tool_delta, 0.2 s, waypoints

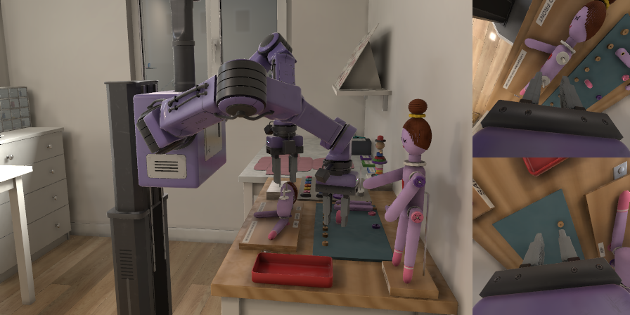R 240 361 1047, -1 100 1, -91 -1 42, 31. L 133 296 1231, 1 100 0, 97 0 24, 37. Base. Camera 438, 0 19 98, 100 2 0

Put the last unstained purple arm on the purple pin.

R448460507501500524500 L546538482501500464500 B500500500
